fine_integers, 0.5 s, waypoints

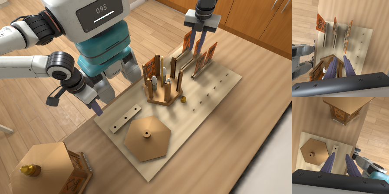R 372 -260 213, 0 0 -100, -98 -18 0, 44. L 444 268 229, 0 -1 -100, 93 36 -1, 26. Base. Camera 763 -265 781, -43 29 -85, 66 75 -8
37211,-26024,21297,24149,-20079,-1,4370,44436,26806,22887,17713,25933,-111,2609,0,0,0

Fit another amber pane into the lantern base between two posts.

37234,-26015,21410,24257,-19984,1,4370,46700,31479,19487,21606,22845,16,2609,80,3,-5
